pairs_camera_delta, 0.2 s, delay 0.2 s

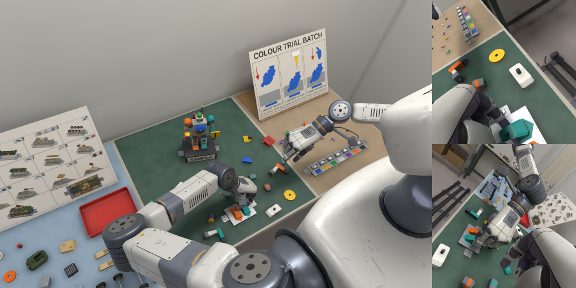R 253 56 998, -28 67 68, -86 14 -49, 23, tips 15 20 124, 15 73 126, 7 43 74, -10 40 66, -21 39 60. L 96 214 1023, -6 76 65, -86 29 -42, 6, tips 17 -33 124, 16 -64 125, 6 -45 63, -10 -43 56, -22 -42 51. Base. Camera 960, 5 -61 -79

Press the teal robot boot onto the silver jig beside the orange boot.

R: position x=+0 y=+1 z=-1 rotation rx=+0.1 ry=+0.0 rz=+0.0 grip=-1 thumb thumb_x=+0 thumb_y=-1 thumb_z=+0 index index_x=+0 index_y=+0 index_z=-1 middle middle_x=+0 middle_y=+0 middle_z=-1 ring ring_x=+0 ring_y=+0 ring_z=+0 little little_x=+0 little_y=+0 little_z=+0 | L: position x=+1 y=-1 z=-2 rotation rx=-0.1 ry=+0.0 rz=+0.1 grip=+5 thumb thumb_x=+0 thumb_y=+5 thumb_z=+0 index index_x=+0 index_y=-5 index_z=+0 middle middle_x=+0 middle_y=+0 middle_z=+0 ring ring_x=+0 ring_y=+0 ring_z=+0 little little_x=+0 little_y=+0 little_z=+0 | base forward=+0 left=+0 turn_left=+0.0
